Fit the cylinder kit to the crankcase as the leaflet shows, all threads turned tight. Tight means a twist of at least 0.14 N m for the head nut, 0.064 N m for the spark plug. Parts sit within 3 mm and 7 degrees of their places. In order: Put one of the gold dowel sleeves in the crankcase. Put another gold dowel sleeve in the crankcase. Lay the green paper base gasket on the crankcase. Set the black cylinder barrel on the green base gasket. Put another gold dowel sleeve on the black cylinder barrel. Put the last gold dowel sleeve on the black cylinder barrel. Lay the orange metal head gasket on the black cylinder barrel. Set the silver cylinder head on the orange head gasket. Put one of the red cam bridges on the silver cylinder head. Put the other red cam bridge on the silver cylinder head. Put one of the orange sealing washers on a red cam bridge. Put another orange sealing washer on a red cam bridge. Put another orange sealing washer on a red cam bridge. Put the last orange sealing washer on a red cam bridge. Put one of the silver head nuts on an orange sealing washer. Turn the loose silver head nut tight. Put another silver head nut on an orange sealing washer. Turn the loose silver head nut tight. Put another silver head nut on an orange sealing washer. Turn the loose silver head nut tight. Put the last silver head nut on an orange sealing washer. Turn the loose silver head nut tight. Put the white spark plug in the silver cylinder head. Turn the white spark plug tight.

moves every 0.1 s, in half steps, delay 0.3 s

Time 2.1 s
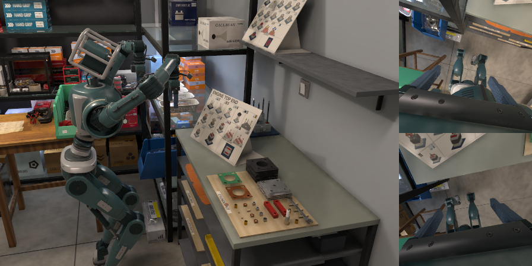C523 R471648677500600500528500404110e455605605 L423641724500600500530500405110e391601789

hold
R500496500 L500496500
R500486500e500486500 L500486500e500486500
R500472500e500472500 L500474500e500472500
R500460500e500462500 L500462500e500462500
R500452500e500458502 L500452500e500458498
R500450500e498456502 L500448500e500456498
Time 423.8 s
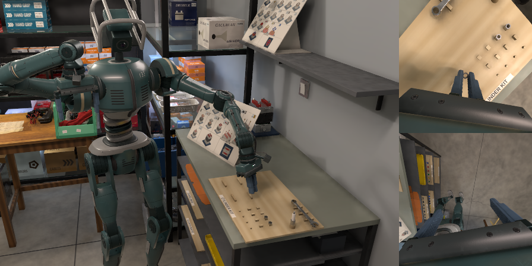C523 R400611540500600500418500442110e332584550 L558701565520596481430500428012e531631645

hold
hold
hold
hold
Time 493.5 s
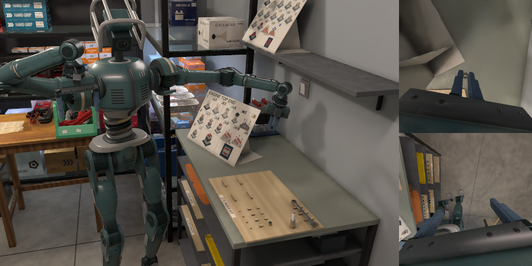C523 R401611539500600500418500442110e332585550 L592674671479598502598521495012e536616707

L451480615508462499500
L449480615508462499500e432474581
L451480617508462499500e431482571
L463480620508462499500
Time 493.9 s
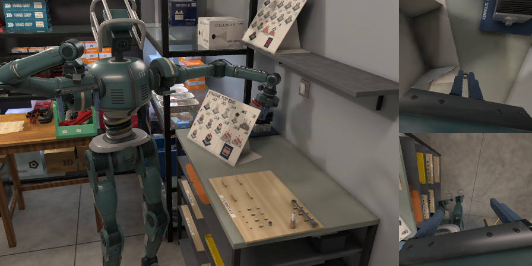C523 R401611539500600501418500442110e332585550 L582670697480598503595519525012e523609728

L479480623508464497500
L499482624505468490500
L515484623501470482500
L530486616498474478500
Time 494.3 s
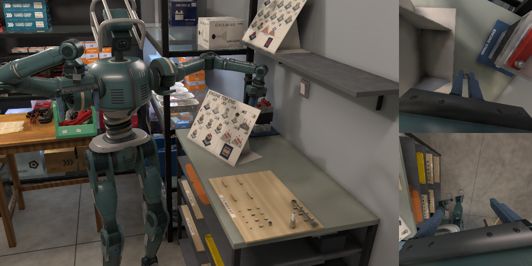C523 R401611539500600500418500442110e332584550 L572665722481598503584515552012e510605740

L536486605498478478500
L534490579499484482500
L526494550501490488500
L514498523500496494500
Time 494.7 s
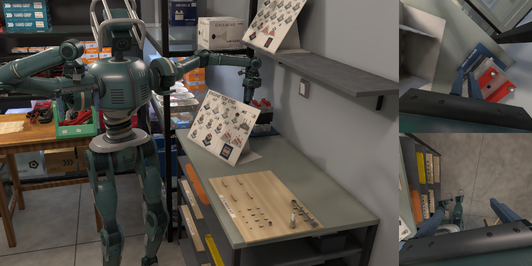C523 R401611539500600500418500442110e332584550 L576662748494600499572505569012e505604743

hold
L502500500
hold
hold
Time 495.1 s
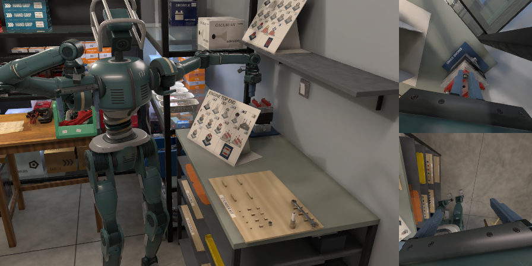C523 R401611539500600500418500442110e332584550 L580660758501600499568500574012e507605742

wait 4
L502500498
L504502494
L507502492
L509502493
L509502493502500500500
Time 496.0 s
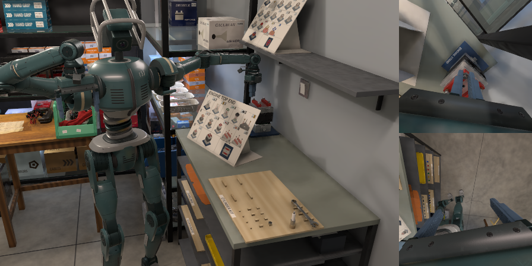C523 R401611539500600500418500442110e332584550 L581661757501600499568500573012e507605742

L509504493
L507506492
L504506496
L502508498
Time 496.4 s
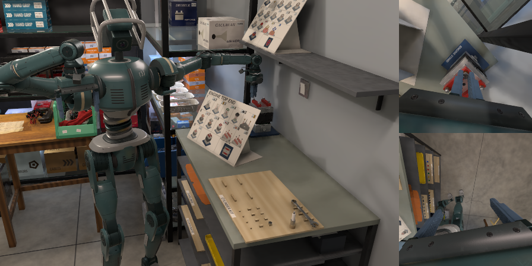C523 R401611539500600500418500442110e332584550 L583661755501600500568500573012e509605741

L500508500
L498506500
L500508500
L500508500
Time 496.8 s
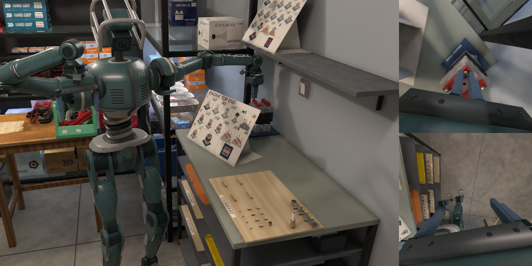C523 R401611539500600500418500442110e332584550 L583663755501600500568499573012e510606741

L500508498
L500510498
L500500500
hold
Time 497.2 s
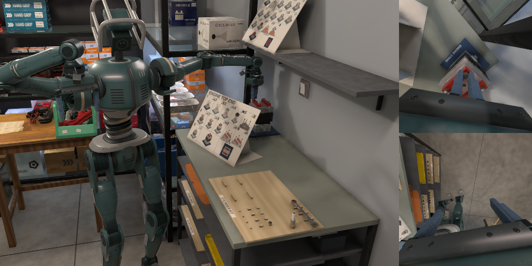C523 R401611539500600500418500442110e332584550 L583664755501600500568499573012e509606741

L500500498
hold
hold
hold
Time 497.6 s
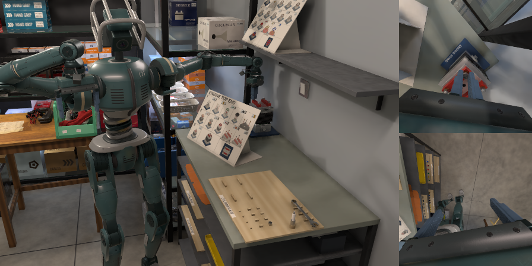C523 R401611539500600500418500442110e332584550 L583664755501600500568499573012e509606741

L500500498500546500500
L500500498500592500500
L500500498500610498500
L500500498500612498500
L500500498500612498500
L498500498500612498500
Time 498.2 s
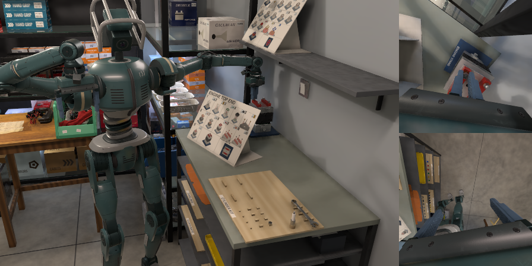C523 R401611539500600500418500442110e332584550 L583664755500600500592500539012e510606740

L498500496502612498500
L498500498502612498500
L498500498500612500500
L498500498500612500500
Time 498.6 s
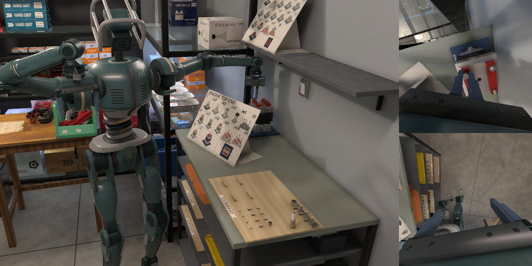C523 R401611539500600500418500442110e332584550 L583664755501600500591499459012e510607741

L498500498500612500500
L498500498500612498500
L498500498500612498500
L498500498500612498500
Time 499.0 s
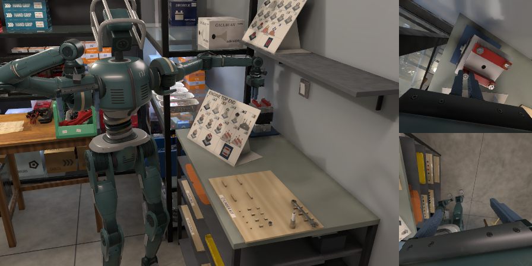C523 R401611539500600500418500442110e332584550 L583664755501600500532500405012e510607740

L498500498500610500500
L498500498500610500500
L498500498502612498500
L498500498502612498500
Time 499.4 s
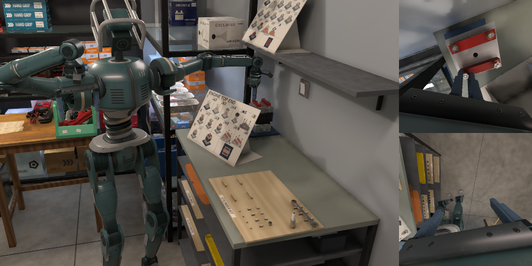C523 R401611539500600500418500442110e332584550 L583664755501600500453500412012e510608740

L498500498500612498500
L498500498500612498500
L498500498500612498500
L498500498500612498500
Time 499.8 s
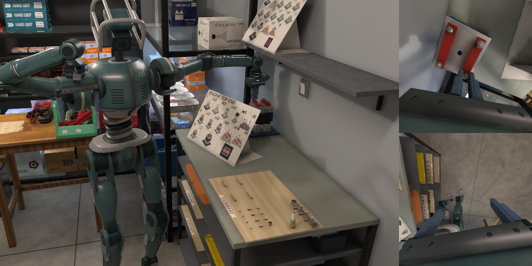C523 R401611539500600500418500442110e332584550 L583664755500600500403500474012e510608741

L500500498500612498500
L500500498500604498500
L500500498500566500500
L500500498500526500510
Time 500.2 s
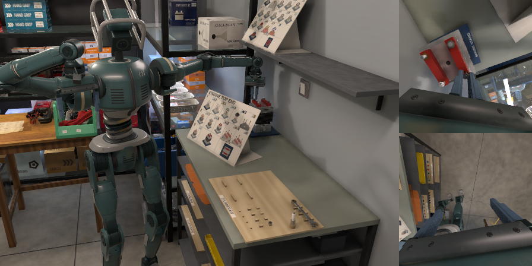C523 R401611539500600500418500442110e332584550 L583664755500600500415500553012e510608741

L500500498500506500509
hold
hold
L500500502500490500500
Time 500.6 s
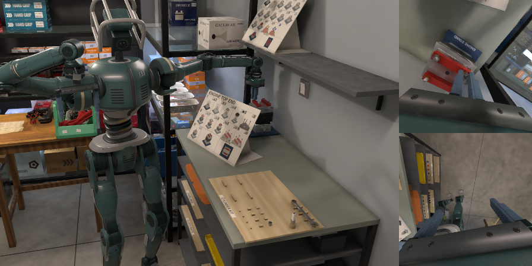C523 R401611539500600500418500442110e332584550 L583664755500600500443500582019e510608740

L500500502500450500500
L500500500500408502500
L500500500498386502500
L500500500498382502500
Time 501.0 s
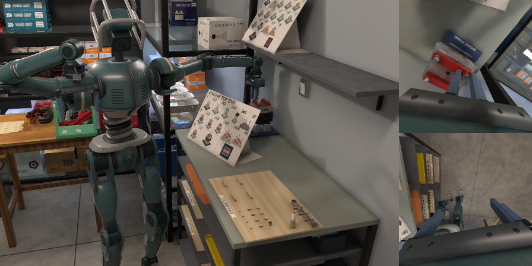C523 R401611539500600500418500442110e332584550 L583664755500600500437500578021e510608741

L498500502500382502500
L500500500500382502500
L500500500500380502500
L500500500500380502500
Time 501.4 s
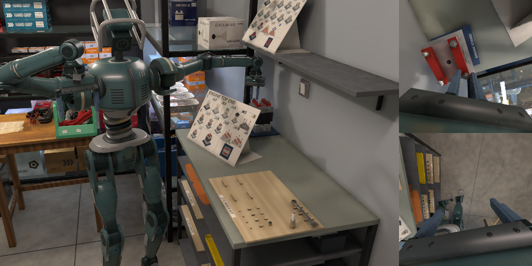C523 R401611539500600500418500442110e332584550 L583664755500600499400500506021e510608741

L500500500500382502500e502502500
L500500500498382502500
L500500498498382502500
L500500500500382502500
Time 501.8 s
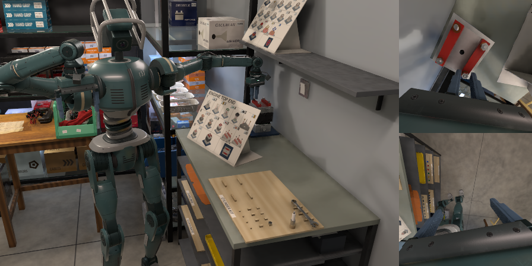C523 R401611539500600500418500442110e332584550 L583664755500600500432501427021e510607741

L500500500500382502500
L500500500498380502500
L500500500498380502500
L500500500500382502500
